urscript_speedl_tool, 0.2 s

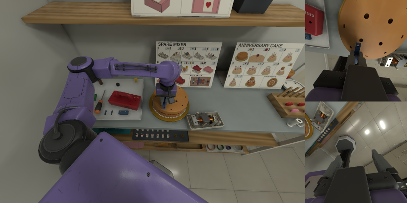R 424 248 13, 0 100 0, 86 0 -52, 94. L 63 496 344, 0 100 -1, 100 0 -5, 13. Base. Head 31 55. Camera 623, 0 82 57, 100 0 0

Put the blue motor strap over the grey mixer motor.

speedl(in_tool([0.000, 0.000, 0.000, 0.00, 0.00, 0.00]), a=5) # right
rq_move(0) # right
speedl(in_tool([-0.060, 0.239, 0.003, 0.00, 0.00, -0.13]), a=5) # left
rq_move(255) # left
set_base([0.000, 0.000, 0.00])
set_head([0.00, 0.00])
